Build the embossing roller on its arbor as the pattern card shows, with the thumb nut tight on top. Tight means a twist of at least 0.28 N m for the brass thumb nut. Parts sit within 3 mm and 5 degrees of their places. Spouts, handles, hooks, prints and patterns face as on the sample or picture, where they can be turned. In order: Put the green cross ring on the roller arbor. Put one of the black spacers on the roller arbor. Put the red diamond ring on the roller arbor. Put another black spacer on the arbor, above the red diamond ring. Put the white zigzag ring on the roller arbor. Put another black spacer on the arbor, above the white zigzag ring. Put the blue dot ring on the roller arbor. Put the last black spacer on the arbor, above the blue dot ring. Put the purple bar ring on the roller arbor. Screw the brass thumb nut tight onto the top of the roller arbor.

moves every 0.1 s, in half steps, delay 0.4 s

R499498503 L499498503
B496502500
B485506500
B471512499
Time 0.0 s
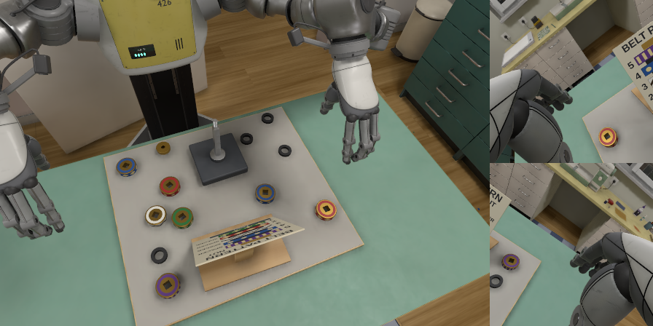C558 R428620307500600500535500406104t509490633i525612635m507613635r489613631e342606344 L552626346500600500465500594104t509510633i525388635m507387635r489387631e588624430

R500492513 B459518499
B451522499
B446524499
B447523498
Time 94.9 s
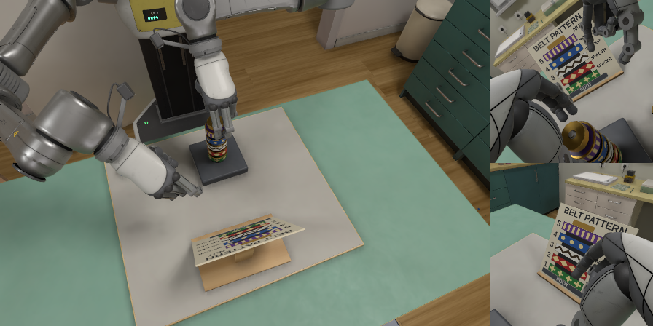C558 R478643329539585534564501423043t512510631i516592632m507547580r489543571e373627376 L491642366500600500457500590061t512488634i525410635m507411635r489457571e558598434

L444498521m501508500
L467498542m500508499
L496498557m500503500e510492509
L526498557m500499500
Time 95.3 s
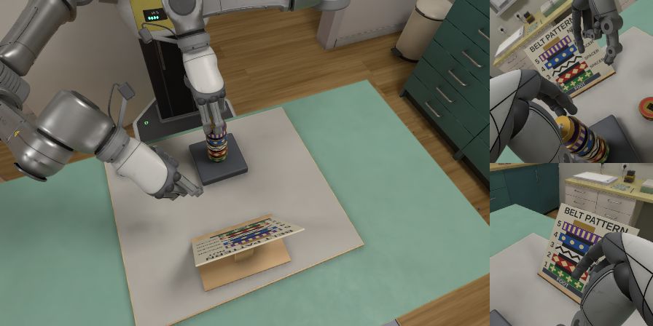C558 R478643329539585534564501423043t512510631i516592632m507547580r489543571e373627376 L482642368500600500457500590064t512488634i525410635m507405636r489457571e552597430

L547498546
L559498531
L564500517
L561498497
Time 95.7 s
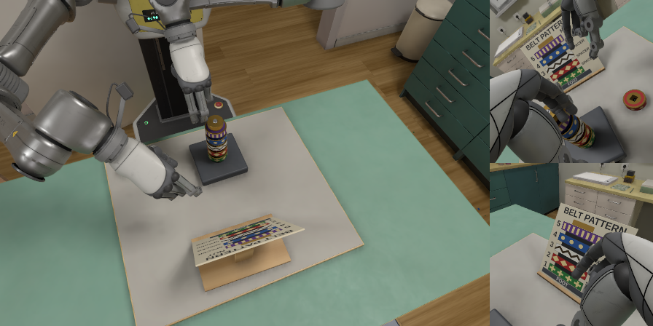C558 R478643329539585534564501423043t512510631i516592632m507547580r489543571e373628375 L479641378500600499457501590060t512488634i525410635m507412635r489457571e553595432

L551498477
L533498456
L511498443
L481500443
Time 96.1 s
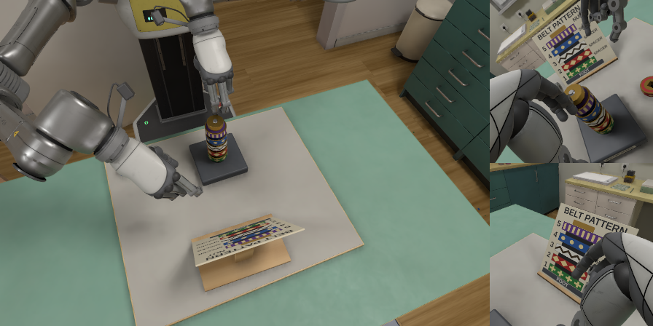C558 R478643329539585534564501423043t512510631i516592632m507547580r489543571e373628376 L490641382500600499457500590061t512488634i525410635m507411635r489457571e561596438

L458500452e454496462
L468498467e466500472
L493498481e488502490
L506500493e499506498
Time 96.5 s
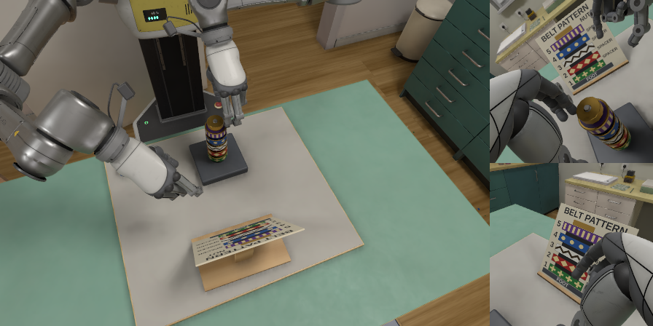C558 R478643329539586534564501423043t512510631i516592632m507547580r489543571e373628376 L496641372500600500457500590061t512488634i525410635m507411635r489457571e564598439

hold
hold
hold
hold
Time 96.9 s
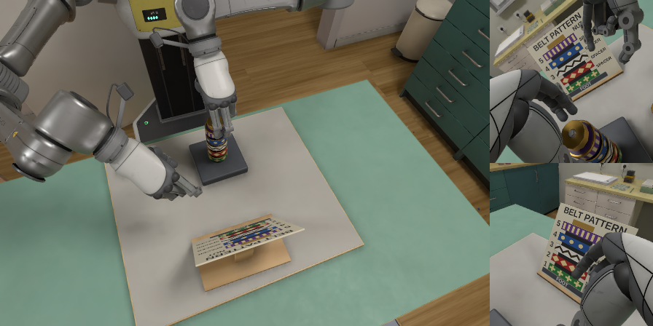C558 R478643329539585534564501423043t512510631i516592632m507547580r489543571e373627376 L491642365500600500457500590061t512488634i525410635m507411635r489457571e558598434

hold
L499498503500502500500t501496500i500503500m500503500
Lt501495500i500505500m500505500
Lt501495500i500505500m500505500
Lt501496500i500505500m500505500
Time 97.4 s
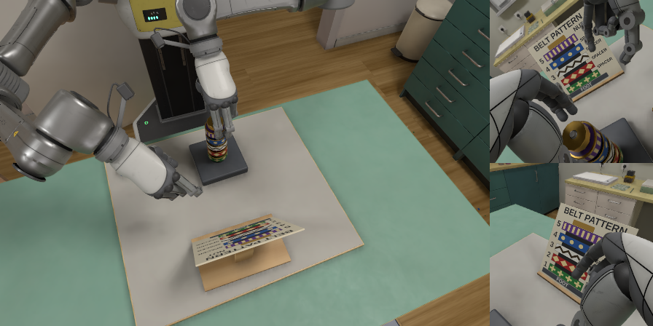C558 R478643329539585534564501423043t512510631i516592632m507547580r489543571e373627376 L491642365500600500457500590061t512488634i525410635m507411635r489457571e558598434

Lt501496500i500505500m500505500
Li500505500m500505500
Lt501497500i500505500m500505500
L501498502500502500500t501497500i500505500m500505500
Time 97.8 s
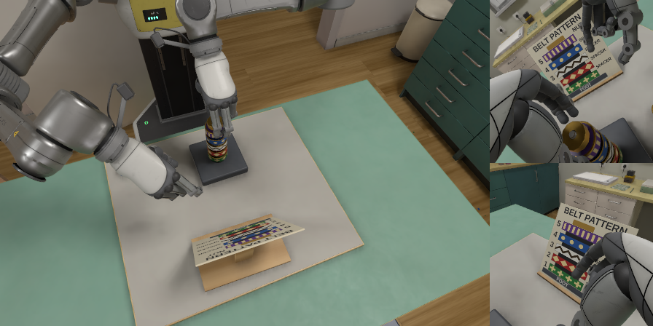C558 R478643329539585534564501423043t512510631i516592632m507547580r489543571e373627376 L491642365500600500458500591051t513483634i525415635m507416635r489457571e558598434

Lt501497500i500505500m500505500
Lt501496500i500505500m500505500
Li500505500m500505500
L500498504500504500500t501496501i500506500m499500500
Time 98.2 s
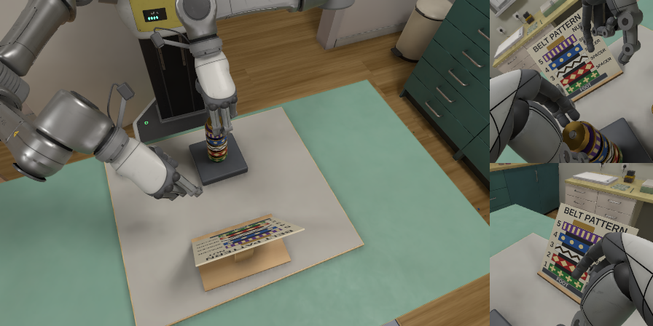C558 R478643329539585534564501423043t512510631i516592632m507547580r489543571e373627376 L491642365500600500458500591039t514478634i525423636m507423635r489457571e558598434

L500498504500520500500t500495499i500503499m500504498
L500500504500542500500t501482495i499509497m500510496r500500498
L501500504500568500500t503471490i498515495m500516494r500500497
L501498504501586502500t502472491r500500497
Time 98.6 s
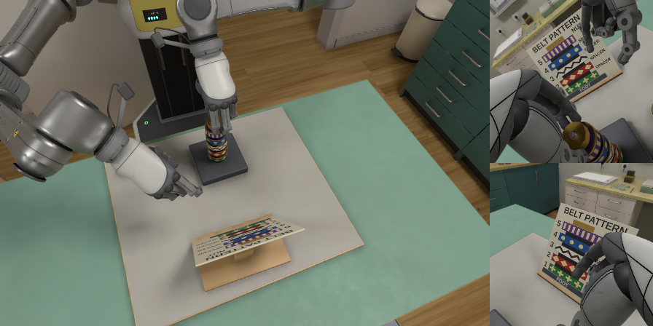C558 R478643329539585534564501423043t512510631i516592632m507547580r489543571e373627376 L491642364500600500459500591033t514476634i526427636m507426636r489457571e558598434

L501498504501594502500t503470490i497516495m499517494r500500497
L501498504499596503500t503469489m499517493r500500497e535520530
L501498502499594503500t503469489r500500497
L501498502501594502500t503469489i498517495r500500497
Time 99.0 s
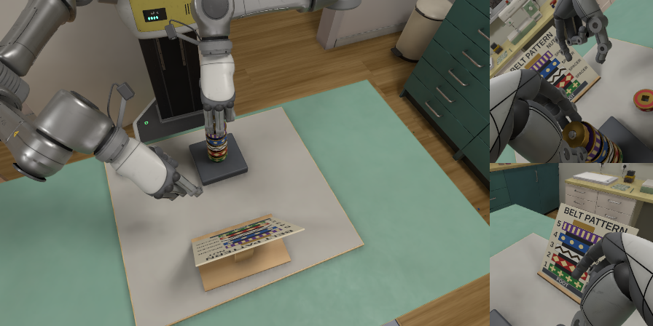C558 R478643329539585534564501423043t512510631i516592632m507547580r489543571e373627376 L491642365501600501495500600029t515473633i526428635m507427635r489457569e563600438

L501498502501594502500t503468489r500499497
L501498502501596502500t502468489r500499497
L501496502500596500500t502468489
L500496500500596500500t502468488r500499498
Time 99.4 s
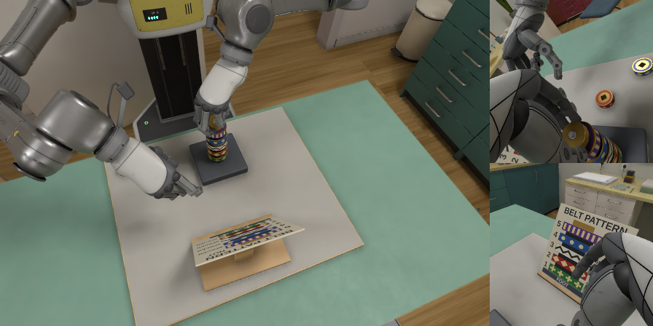C558 R478643329539585534564501423043t512510631i516592632m507547580r489543571e373627376 L491642365501600500567499574029t515473634i525428635m506427635r490456564e570605444

L498498501502596499500t502468488
L499496503502592499500t502468488r499498499
L498496501502580499500t502469488i497517494
L498496501502566499500t502469488
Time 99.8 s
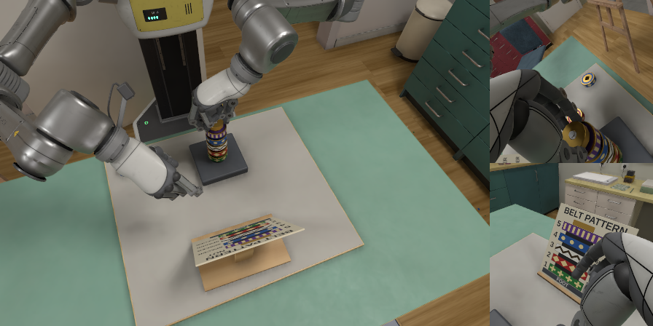C558 R478643329539586534564501423043t512510631i516592632m507547580r489543571e373627376 L491642365500600499597500522028t515473634i526428635m506427635r489455562e566609439

L499496503502560499500t502469489e430488462
L497496503501558497500t502469489e433474470
L497496503501558497500t502469489e433460474
L497496503499560498500t502469489m500516494e431456477
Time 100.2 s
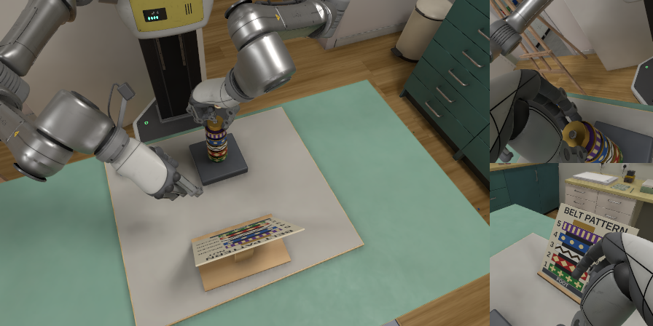C558 R478643329539586534564501423043t512510631i516592632m507547580r489543571e373627376 L491642365499600500590500457028t515472633i526428635m506427635r489453560e549612426

L497496503499560498500t502469489e425444477
L497496503501558497500t502469489e418426486
L497496503501548497500t501469489e420424492
L497496503499538498500t501469489e428440495
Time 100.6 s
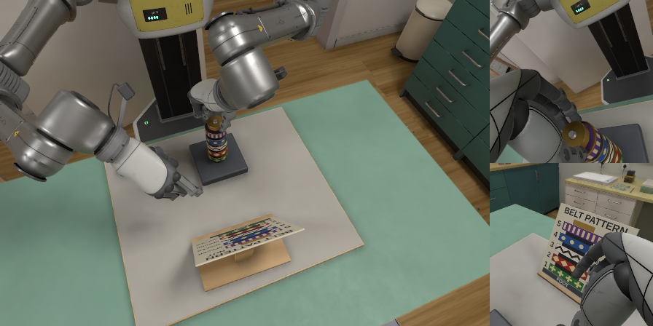C558 R478643329539585534564501423043t512510631i516592632m507547580r489543571e373627376 L491642365499600500569501428028t515473633i526428635m506427635r489453560e541607422

L497496503499524498500t501469489
Lt501469489
L500496504t501469489
Lt501469489
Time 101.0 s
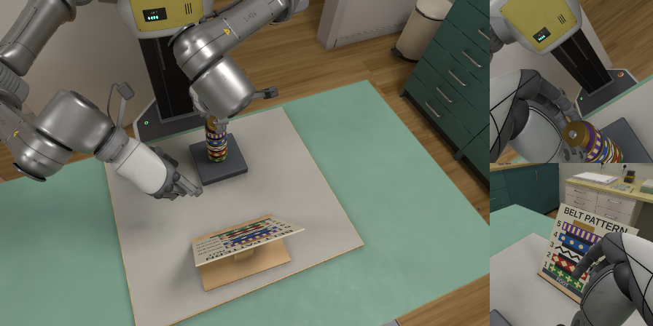C558 R478643329539585534564501423043t512510631i516592632m507547580r489543571e373627376 L491642365499600500538501408029t515473633i526428635m506427635r489453560e528593420

Lt500476493i498514496m500512496
L500496504499500498500t500492498i499505499m500504499
Lt500501500i500499500m501500500
Lm500499500
hold
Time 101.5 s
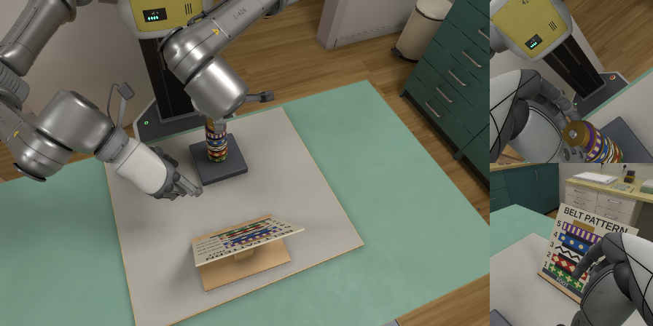C558 R478643329539585534564501423043t512510631i516592632m507547580r489543571e373627376 L491642364499600500533500405029t515473633i525427635m506427635r489453560e523589420

Lt500500499i500499500m500499500
L500498504500494500500t500502500i500498500m500497500
L500498504500466500500t499506500i500494500m500493500r500501503e515496505
L502498506500436500500t499507501i500493500m501492500r500501505
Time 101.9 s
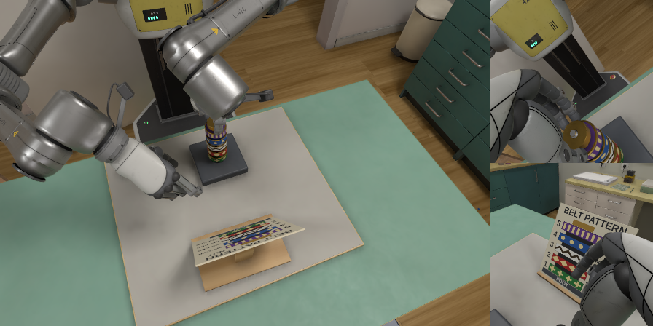C558 R478643329539585534564501423043t512510631i516592632m507547580r489543571e373627376 L491642364500600500533500406033t514475634i526425636m506426636r489453560e523589420

L504496505500418500500t499504501m501495500r500501506
L504498505501414502500r500501506e587506532
L503498503501412502500r501501505e598522538
L503498503499412503500r501502504
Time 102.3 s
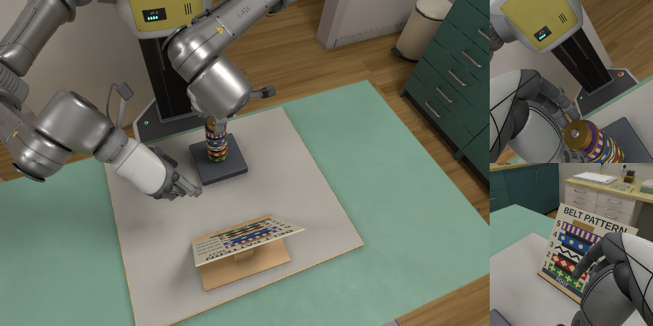C558 R478643329539585534564501423043t512510631i516592632m507547580r489543571e373627376 L491642364501600500554500416045t514480634i526419636m506419636r489454563e528587422

L501496504499412503500
L500494506499418503500
L500496506499448503500
L501498504499480503500
